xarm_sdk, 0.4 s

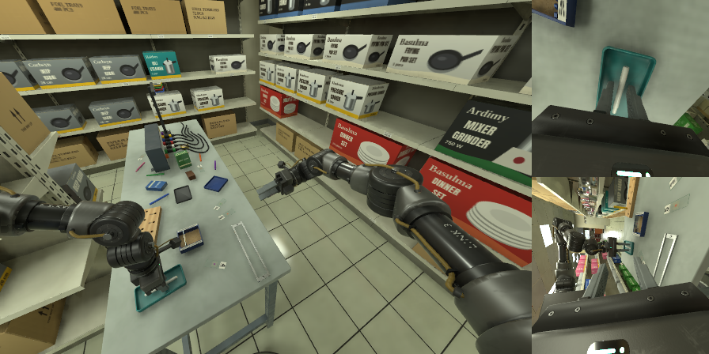R 601 22 1026, -41 87 -26, 40 -9 -91, 46. L 358 330 868, 0 0 -100, -82 -58 0, 24. Base. Camera 136 1 1485, 78 1 -63, 1 -100 0
right.set_servo_cartesian([601.2, 22.4, 1026.4, -106.2, -18.3, 30.1])
right.set_gripper_position(354)
left.set_servo_cartesian([358.2, 330.0, 868.0, -179.9, 0.0, -54.8])
left.set_gripper_position(182)
base.move(0.0, 0.0, 0.0)

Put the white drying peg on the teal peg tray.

right.set_servo_cartesian([601.0, 22.3, 1026.2, -106.2, -18.3, 30.1])
left.set_servo_cartesian([358.5, 329.9, 884.5, -179.9, 0.0, -54.9])
